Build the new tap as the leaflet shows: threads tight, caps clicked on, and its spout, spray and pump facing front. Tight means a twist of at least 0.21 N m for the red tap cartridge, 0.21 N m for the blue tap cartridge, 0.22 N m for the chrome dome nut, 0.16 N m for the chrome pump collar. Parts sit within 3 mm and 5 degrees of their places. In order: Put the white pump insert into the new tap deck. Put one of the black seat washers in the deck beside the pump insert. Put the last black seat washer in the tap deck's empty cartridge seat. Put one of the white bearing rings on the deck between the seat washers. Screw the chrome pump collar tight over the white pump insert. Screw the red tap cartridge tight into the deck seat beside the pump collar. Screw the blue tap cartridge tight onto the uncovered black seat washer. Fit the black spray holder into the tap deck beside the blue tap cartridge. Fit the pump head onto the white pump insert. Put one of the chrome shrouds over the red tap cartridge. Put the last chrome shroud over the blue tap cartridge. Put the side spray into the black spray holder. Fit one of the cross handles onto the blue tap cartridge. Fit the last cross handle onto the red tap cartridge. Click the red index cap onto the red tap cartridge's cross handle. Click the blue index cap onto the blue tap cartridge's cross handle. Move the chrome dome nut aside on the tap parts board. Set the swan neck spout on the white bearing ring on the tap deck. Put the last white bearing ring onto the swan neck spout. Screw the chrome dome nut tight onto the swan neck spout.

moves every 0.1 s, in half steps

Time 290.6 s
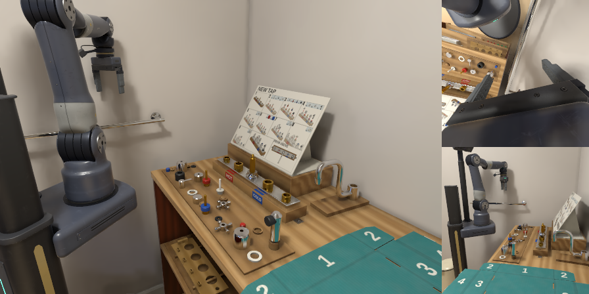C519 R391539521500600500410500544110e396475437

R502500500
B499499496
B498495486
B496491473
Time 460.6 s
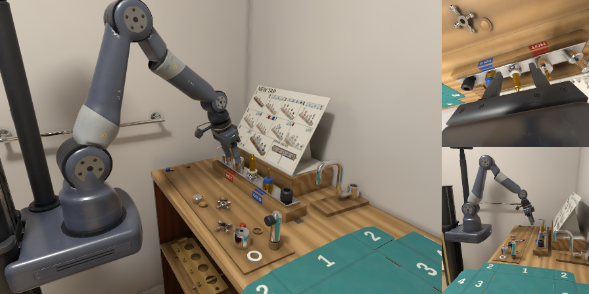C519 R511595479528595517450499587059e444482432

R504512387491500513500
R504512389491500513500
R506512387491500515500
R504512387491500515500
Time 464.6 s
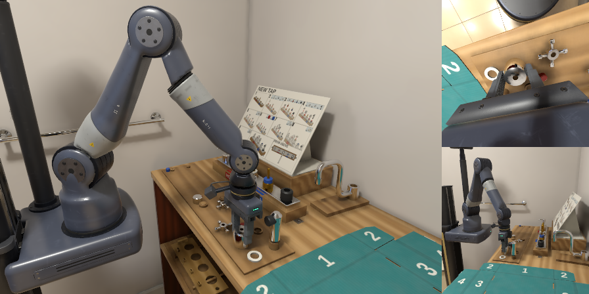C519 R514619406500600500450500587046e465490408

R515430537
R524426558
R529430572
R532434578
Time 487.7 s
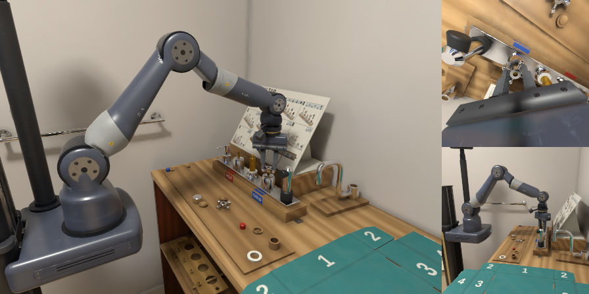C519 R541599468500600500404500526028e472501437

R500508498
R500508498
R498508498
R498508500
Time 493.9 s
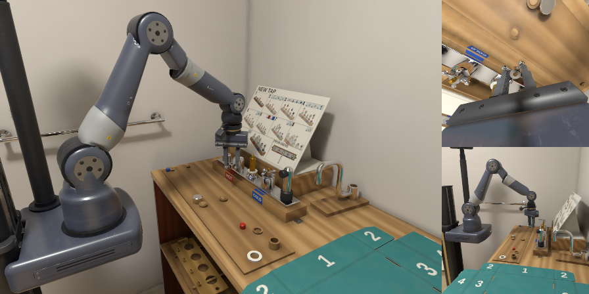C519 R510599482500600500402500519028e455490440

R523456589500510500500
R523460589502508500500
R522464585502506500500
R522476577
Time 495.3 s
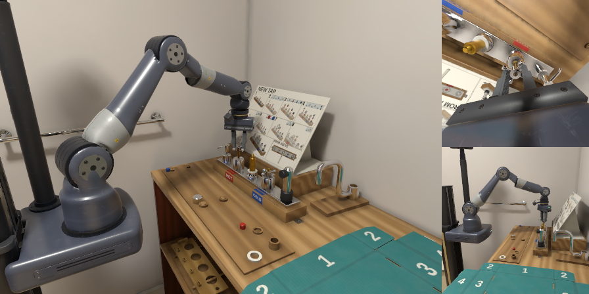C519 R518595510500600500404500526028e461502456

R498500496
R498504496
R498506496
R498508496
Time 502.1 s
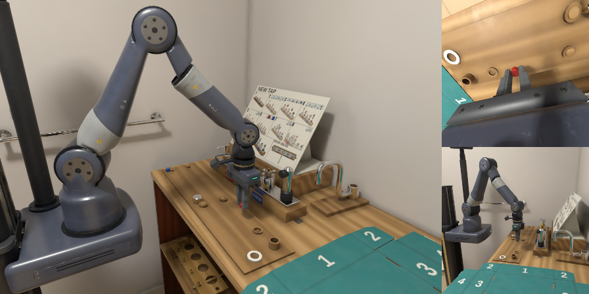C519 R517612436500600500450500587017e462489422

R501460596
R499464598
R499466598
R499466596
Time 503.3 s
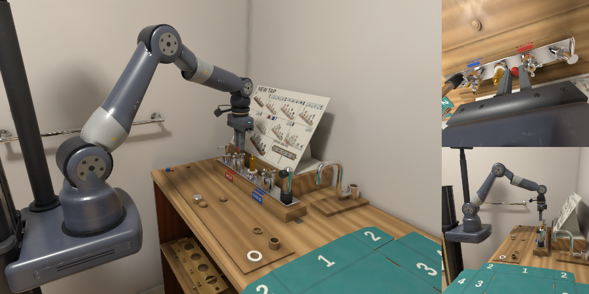C519 R517591498500600500450500587017e459497450

R500510558
R500524530
R501524510
hold
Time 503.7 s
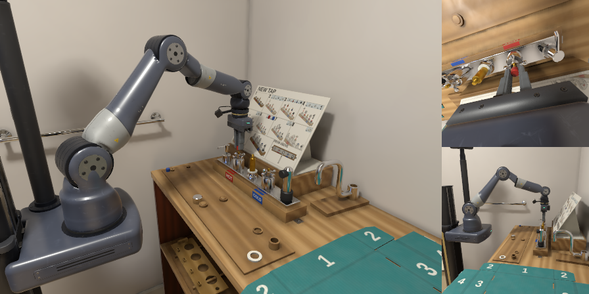C519 R518594510500600500450500587017e461502456

hold
R498498496
hold
hold
R498500496
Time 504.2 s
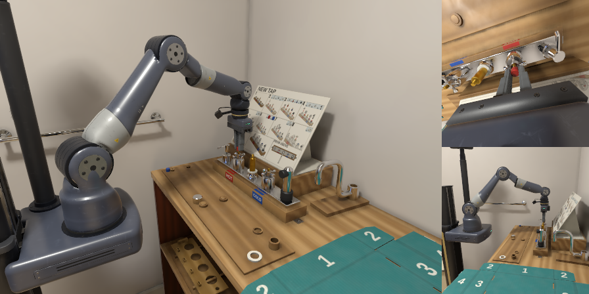C519 R518595510500600500450499587017e461502456

R498504496
R500508496
R500510496
R500508498
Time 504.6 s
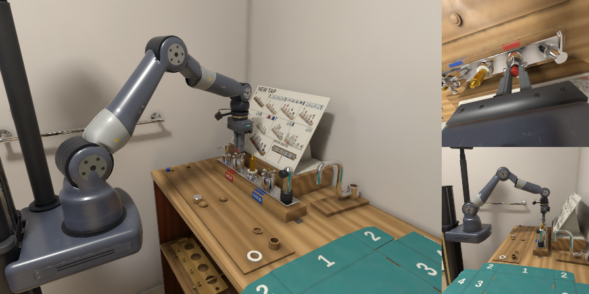C519 R518597509500600500450500587017e461502456

R498508498
R498510498
R500508498
hold
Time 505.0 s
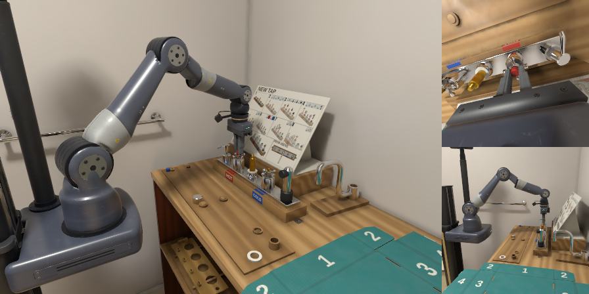C519 R518599509500600500450499587017e462503456

hold
R498508498
R498512498
R498518496
R498522496
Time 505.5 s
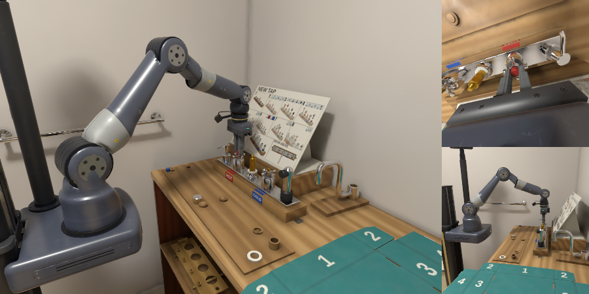C519 R518599509500600501450499587017e462503456

R498526498
R498532498
hold
R498528498
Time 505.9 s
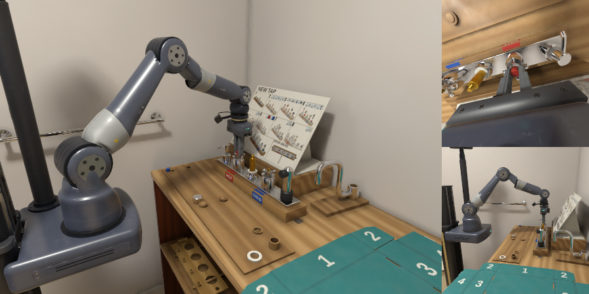C519 R518599509501600501451499587017e462503456

R498512498
R498496498
R498492498
hold
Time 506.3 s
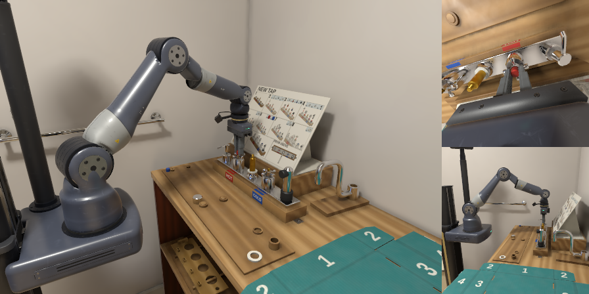C519 R518599509500600500450500587017e462503456

hold
R498498498
hold
hold
hold
R500498498500500500500
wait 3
R498498498500500500513
hold
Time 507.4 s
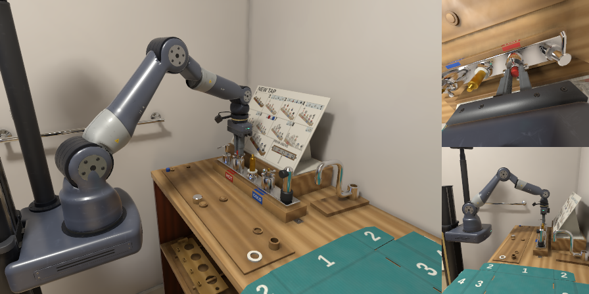C519 R518599509500600501450499587019e462503456

hold
hold
R498492498
R488468499
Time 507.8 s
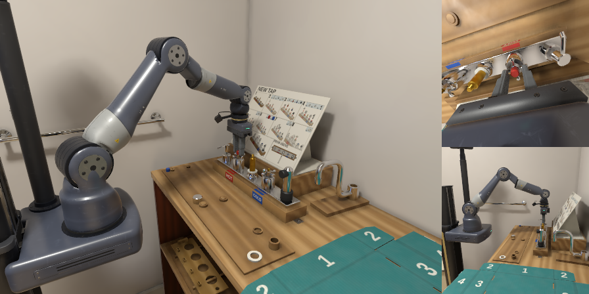C519 R517599509500600501450499587030e462503456

R470450502
R436462509500502500500
R409486515500504500500
R397506520500506500500
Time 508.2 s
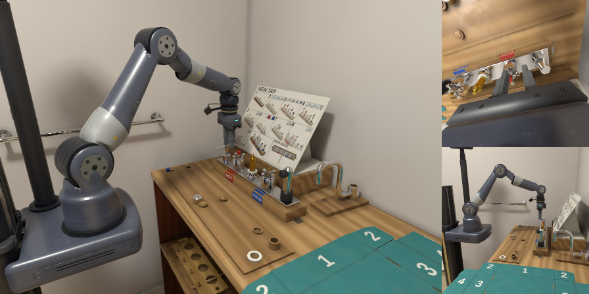C519 R508592511500600501451499587030e453496454

R395520520500508500500
R397528518500508500500
R399528515500508500500
R399530517500508502500
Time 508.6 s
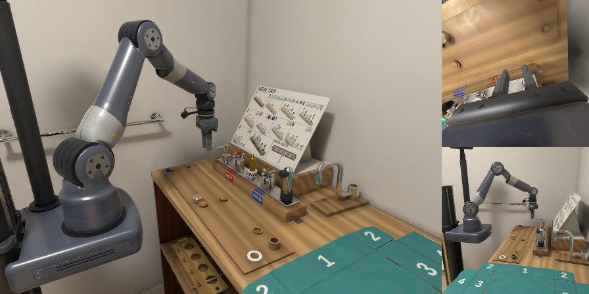C519 R482597517501600500457500590030e443492456

R399530517500508502500
R399532517500508500500
R401532517500508500500
R405536517500506502500
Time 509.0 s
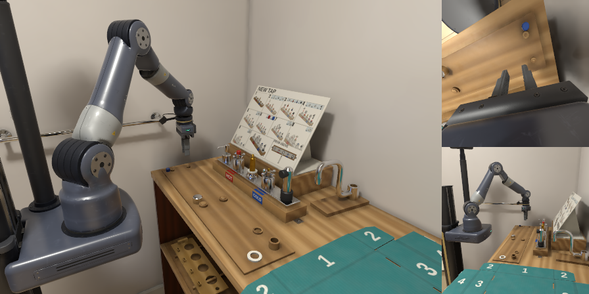C519 R460604521501600500463500593030e434492460

R409540515502506502500
R423544514
R440546508500502500500
R466542504
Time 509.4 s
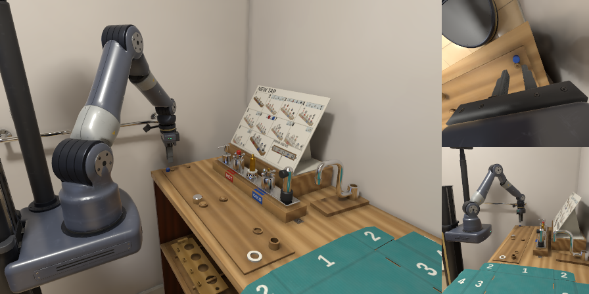C519 R443614525501600500466500594030e428495466

R486534501
R498518498
R500504498
hold
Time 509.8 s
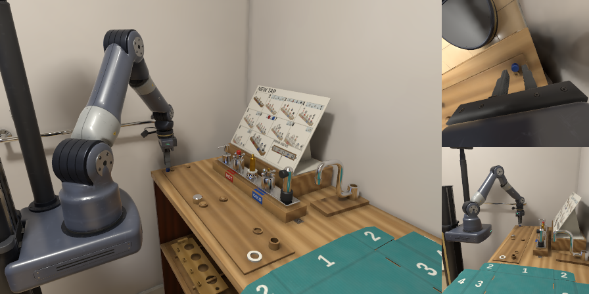C519 R441619525500600500466500594030e428497469

hold
R502514498
R502526498
R500524498
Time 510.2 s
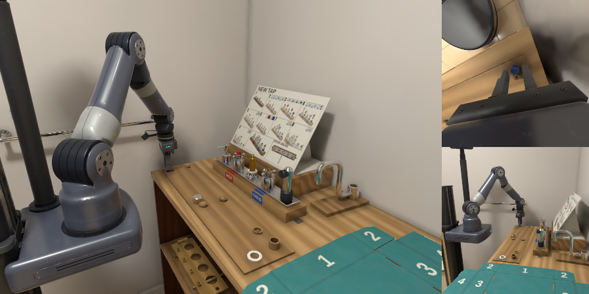C519 R441623525500600500466500594030e428499471

R500516498
R500508496
hold
hold
hold
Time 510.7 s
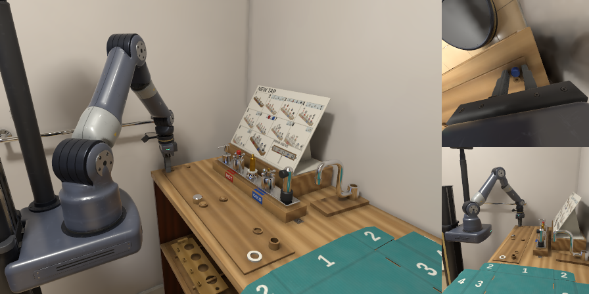C519 R441625525500600500466500594030e428500472

R500498500500500500470
hold
hold
hold
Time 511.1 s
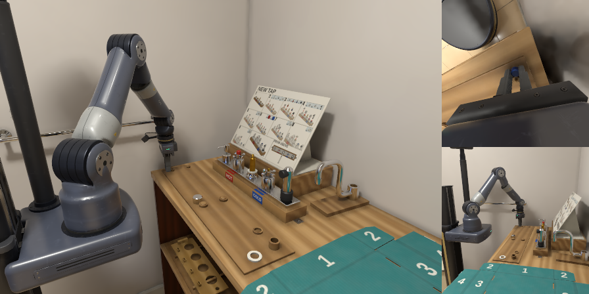C519 R441625525500600500466500594017e428500472

hold
hold
R506486496
R513460491
R531444480
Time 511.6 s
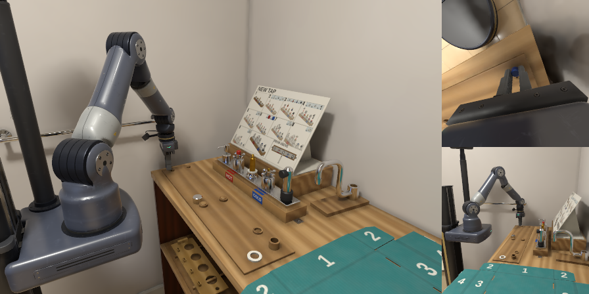C519 R442621524500600500466500594017e429498470

R557444464
R579452454
R589460449
R590468447
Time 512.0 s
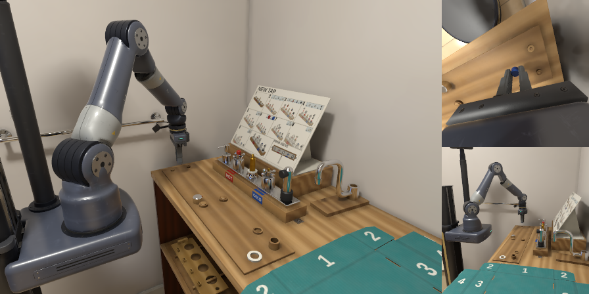C519 R458610515500600500466500594017e434491459

R590470447
R590470447
R590472447
R592472447
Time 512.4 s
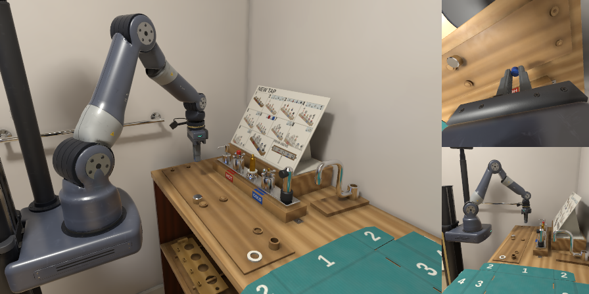C519 R478604504500600500466500594017e442489451

R592474447
R590474447
R590472447
R590472447
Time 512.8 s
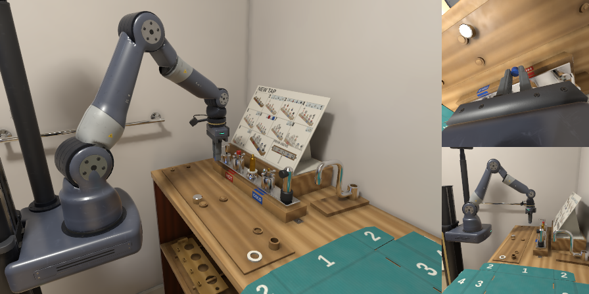C519 R498598493500600500466500594017e449489445

R590472447
R592472447
R590474447
R590476447
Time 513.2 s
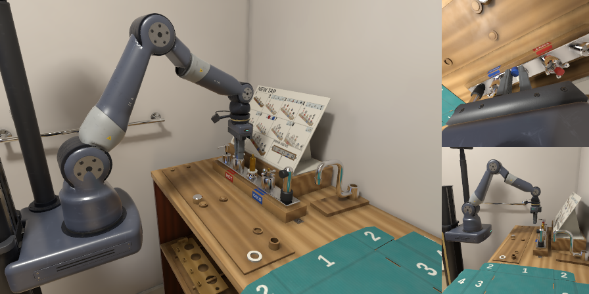C519 R519592481500600500466500594017e457491440

R589480449
R585488452
R575500456
R552514468
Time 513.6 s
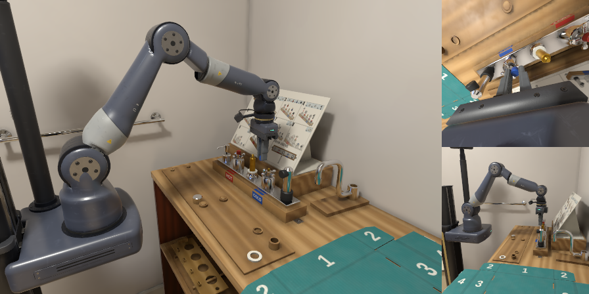C519 R537590470500600500466500594017e467497437

R529528482
R510526493
hold
R498500498
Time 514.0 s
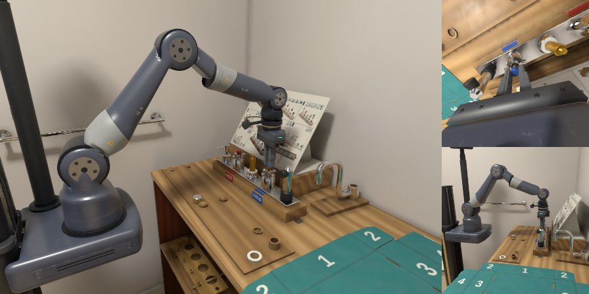C519 R541595468500600500466500594017e471500436

R498498498
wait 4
R498498498
hold
hold
R498500498
R498502498
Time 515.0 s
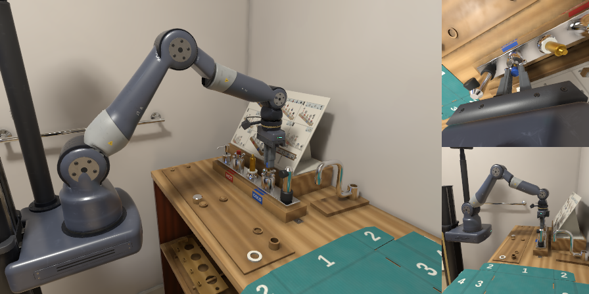C519 R541595468500600500466500594017e471499436

R500504498
R500506498
R498508498
R498510498
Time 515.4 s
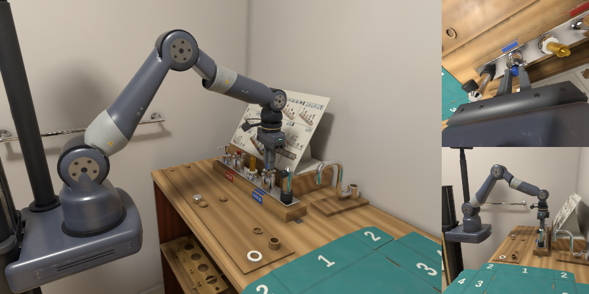C519 R541596468500600500466500594017e471500437

R498510500
R498512500
R498508498
hold
hold
